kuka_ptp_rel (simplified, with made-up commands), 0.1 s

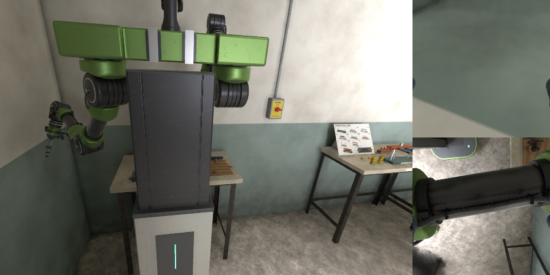R joints -3 77 129 -2 114 2, 271 -205 1544, 0 0 -100, 100 0 0, 126, tips 0 -75 146, 12 74 147, -12 74 147. L joints 41 37 78 -30 -115 -47, 532 686 1100, 33 34 -88, -94 6 -33, 126, tips 0 75 145, 12 -74 147, -12 -74 147. Torso joints 747. Base. Camera -655 9 1584, 92 -18 -35, -18 -98 5

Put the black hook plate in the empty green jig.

L: PTP_REL {A1 0.10, A2 -1.14, A3 1.56, A4 0.96, A5 0.39, A6 2.79}
L: SET_thumb({thumb_x 0.0, thumb_y -3.0, thumb_z 0.0})
L: SET_index({index_x 0.0, index_y 4.0, index_z 0.0})
L: SET_middle({middle_x 0.0, middle_y 4.0, middle_z 0.0})
